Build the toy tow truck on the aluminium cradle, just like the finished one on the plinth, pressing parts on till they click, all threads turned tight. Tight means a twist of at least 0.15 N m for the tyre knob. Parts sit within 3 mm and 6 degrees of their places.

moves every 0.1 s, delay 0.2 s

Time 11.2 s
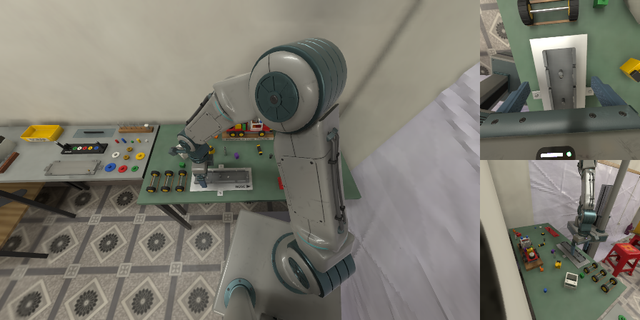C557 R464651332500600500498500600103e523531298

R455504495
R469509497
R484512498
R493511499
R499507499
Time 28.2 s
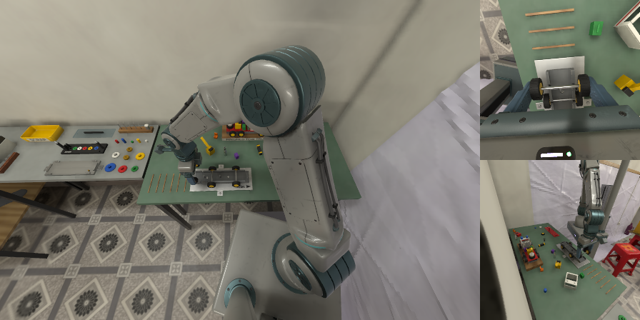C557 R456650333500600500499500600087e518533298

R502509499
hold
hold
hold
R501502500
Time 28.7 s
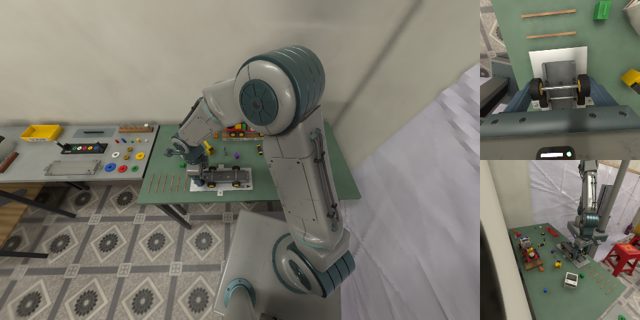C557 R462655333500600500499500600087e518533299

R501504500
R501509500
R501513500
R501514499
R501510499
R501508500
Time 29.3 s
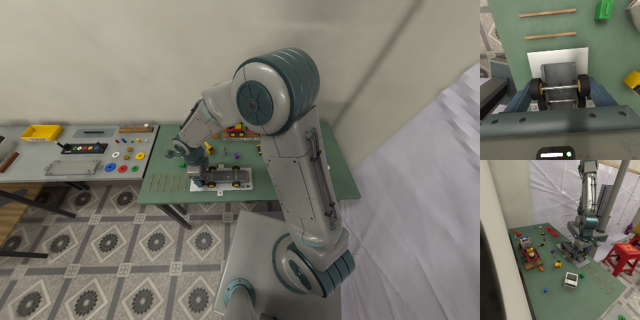C557 R462657333500600500499500600087e516535301

R501508500
hold
hold
hold
R501501500500500501517
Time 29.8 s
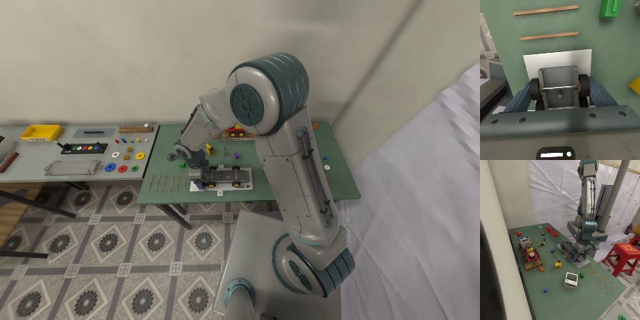C557 R462662333500600500499500600087e515537302

hold
hold
hold
R501493499
R501480500
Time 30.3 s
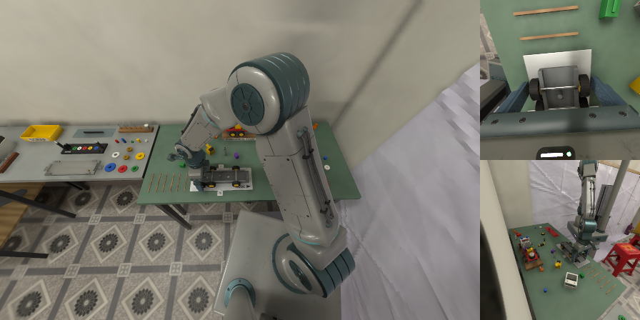C557 R462662333499600500499500600104e515537302

R502468500
R504464500
R511468499
R522476499
R538484499
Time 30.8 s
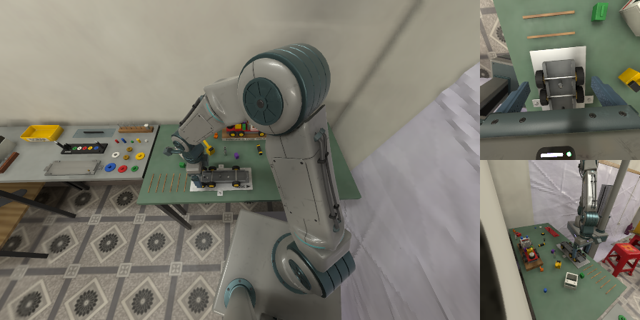C557 R462651333499600500499500600104e520532298

R554491499
R563497498500499500500
R566501498
R566502498500500499470
R566503499
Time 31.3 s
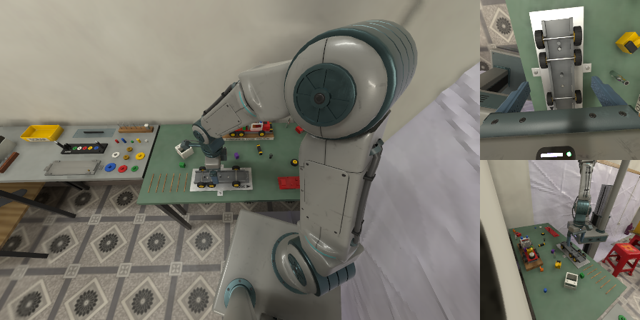C557 R483643332499600501498499600104e534523288

R566503498
R566504498
R566503498500499500500
R566503498
R566504498
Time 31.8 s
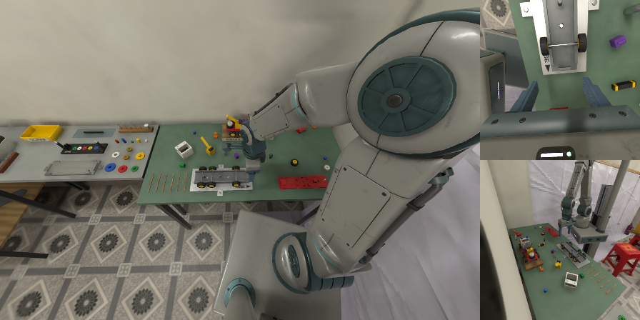C557 R516645331500600501498499600074e546519279

R566504498
R566505499
R566507499
R560511499
R550515499
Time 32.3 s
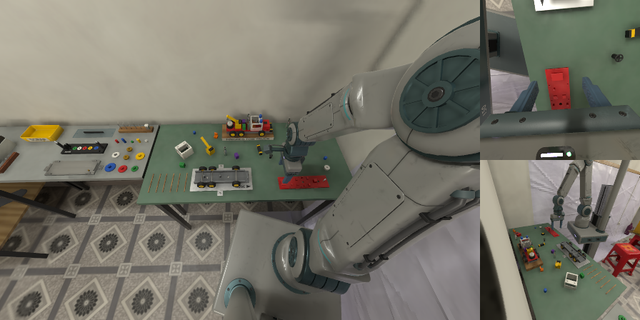C557 R550646330500600501498499600074e554518275

R536517499
R521516499
R509512500
hold
R501502500
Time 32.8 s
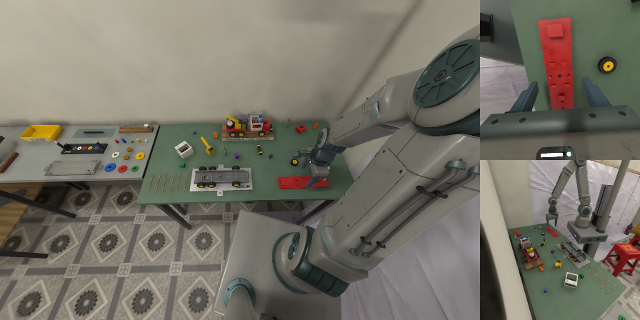C557 R572653329500600501497499600074e563521282

hold
hold
R501514499
R500526499
R500529500
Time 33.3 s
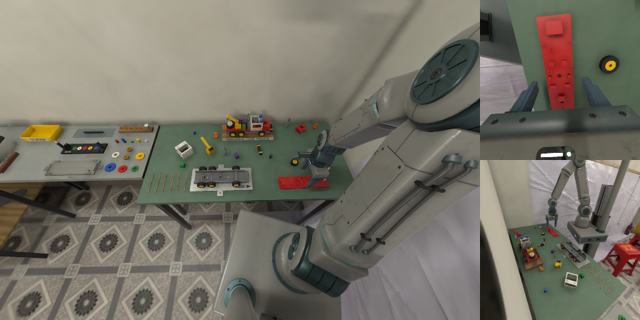C557 R573655329500600501497499600074e564521284

R501523500
R501515499
R502509499500500500460
R501504500500500500460
R501502500500500500460
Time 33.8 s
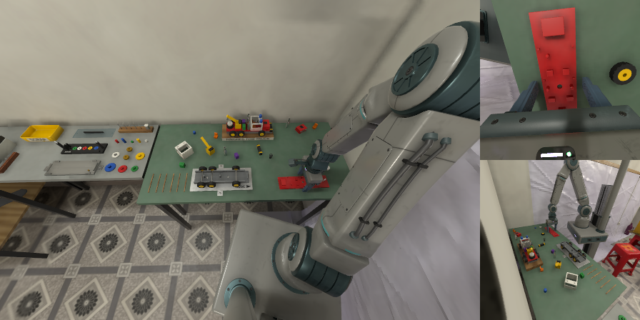C557 R572666329500600501497499600074e568526294

R501501500500500500490
R502499500500500500490
R501487500500501500490
R500474500500503500500
R493468499500508500500
R485470500500516500500
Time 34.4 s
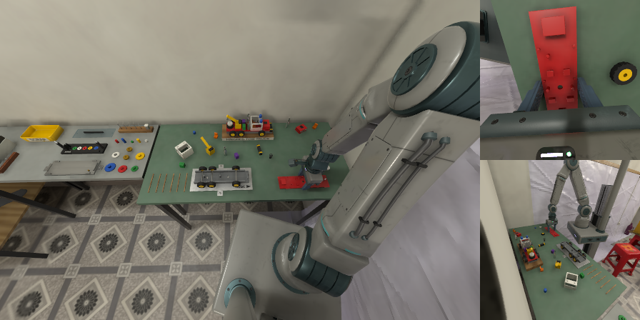C557 R572665329500600500498500600057e568526293

R469476501499527500500
R456482501499537500500
R450487501500543500500
R451489501500546501500
R454490501500546501500
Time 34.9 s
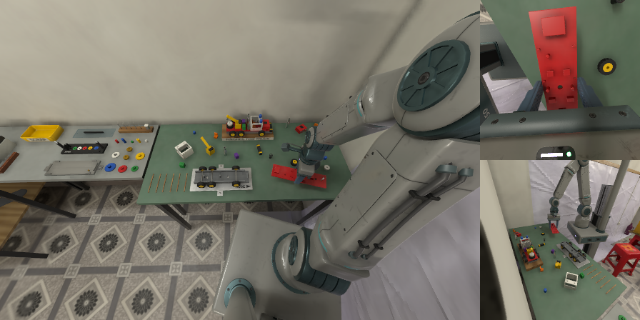C557 R560651330501600500534500594057e556519280

R458492502500546501500
R460492501500546500500
R461492501500547500500
R461492501500547501500
R461492501500546501500
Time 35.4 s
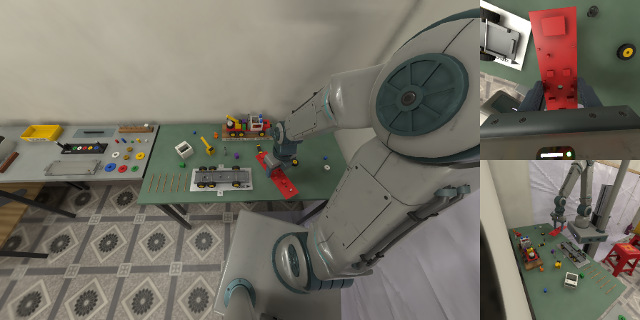C557 R536645331501600500592500539057e547518276

R461492502500546501500
R461492501500546500500
R460492501500547500500
R458491501500546500500
R456492502500546501500e475505509
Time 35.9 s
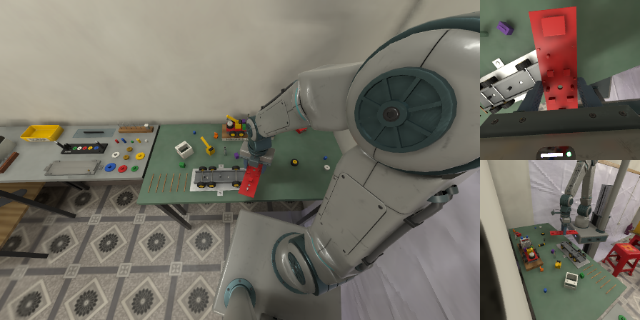C557 R515641332500600500591500459057e542518275

R454495502500546501500
R455503501501541500500
R460513501501536500500
R471526501500529500500
R483535501500523501500
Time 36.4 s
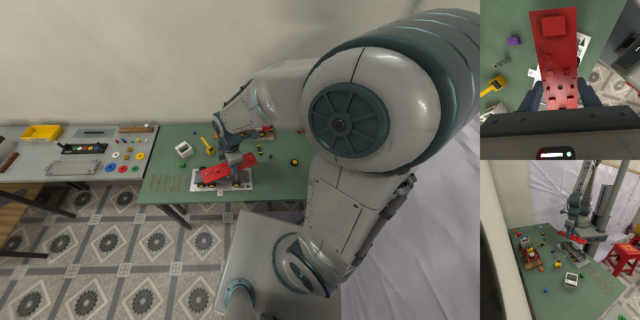C557 R494638333500600500540500408057e531520278

R494533501500513501500
R500525499
R502513499
R501505500
hold
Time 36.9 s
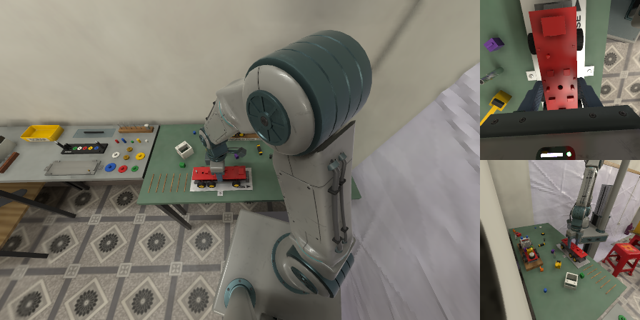C557 R483652333500600500502500400057e520526286

hold
R502502500
R502504500
R501506500
R501506500
R501506500
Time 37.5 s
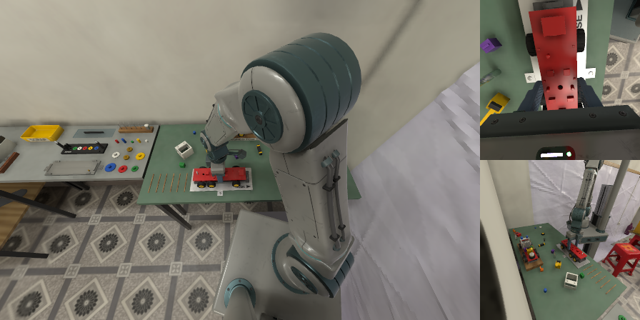C557 R483654333499600500502500400057e519527287

R502507499
R501508499
R501508500
R501509500500501499500
R501511500
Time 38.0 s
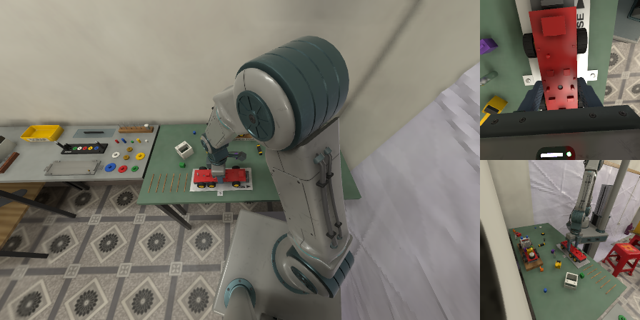C557 R483657333499600500502500400057e518528289

hold
hold
R501506500
R501502500
R501499500
R501497500500500500500
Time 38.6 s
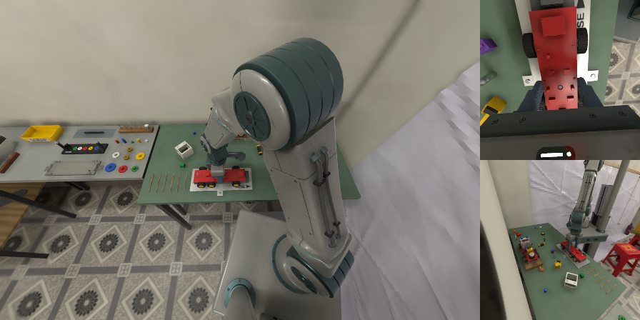C557 R482658334500600500502500400057e517529290

hold
hold
hold
R501501500
R501502500
R501502500
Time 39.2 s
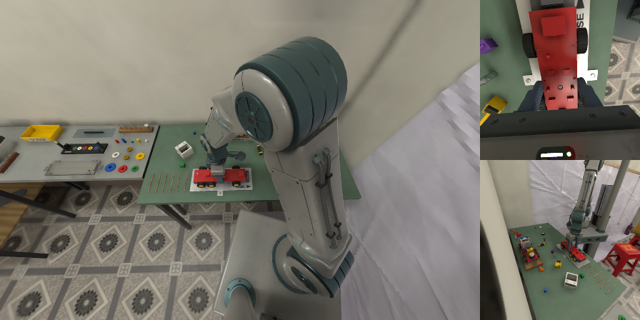C557 R483657333500600500502500400057e517528289

R501501499500500500516
hold
hold
R502501500
R502499500
